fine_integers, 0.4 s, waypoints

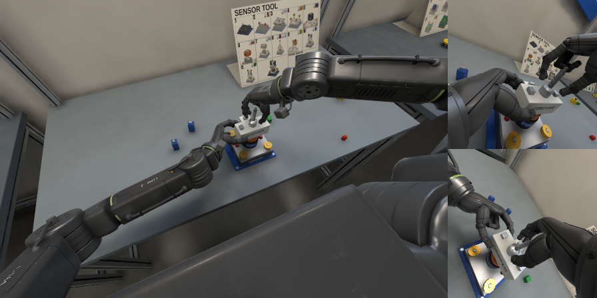R 427 -255 173, 1 0 -100, 89 46 1, 32, tips 12 17 105, 20 62 106, 5 62 105, -8 34 55, -18 33 50. L 428 -215 120, 0 -94 -34, -100 0 0, 44, tips 12 -10 105, 20 -67 105, 5 -67 105, -8 -36 47, -18 -35 43. Base. Head -23 57. Camera 118 -29 581, 50 -21 -84, -39 -92 0
42663,-25520,17316,16312,26747,52,3210,1240,1693,10458,2036,6166,10576,473,6159,10479,-793,3397,5497,-1825,3287,4956,42801,-21545,11975,14604,-14644,10236,4418,1245,-1029,10465,2040,-6702,10518,495,-6712,10545,-847,-3602,4672,-1828,-3541,4304,0,0,0,-3987,9983

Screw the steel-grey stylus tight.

42236,-26785,23064,16246,26892,49,3154,1257,1700,10460,2032,6161,10578,470,6165,10476,-797,3395,5506,-1805,3281,4952,42798,-17959,13342,14608,-14649,10240,6557,1237,71,10460,1945,-8002,10517,497,-7961,10548,-846,-3443,4978,-1830,-3484,4559,3,-12,2,-3983,9983
